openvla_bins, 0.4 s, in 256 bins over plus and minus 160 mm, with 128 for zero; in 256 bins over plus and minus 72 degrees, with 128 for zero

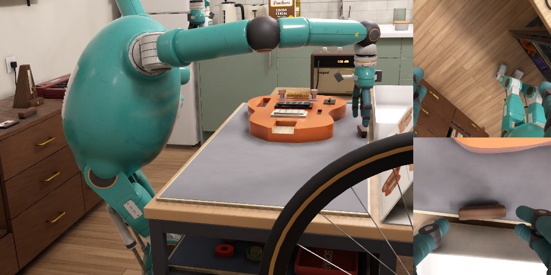R 445 -60 1506, 4 95 31, 9 -31 95, 77, tips 0 -47 146, 12 46 147, -12 46 147. L -34 -390 2219, 5 96 29, 50 23 -84, 126, tips 0 75 145, 12 -74 147, -12 -74 147. Base. Camera 1324, -4 -96 -29

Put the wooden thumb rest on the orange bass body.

128 131 126 128 128 128 155 128 128 128 128 128 128 128 128 128 128 128 128 128 128 128 255 128 128 128 128 128 128 128 128 128 128 128 128
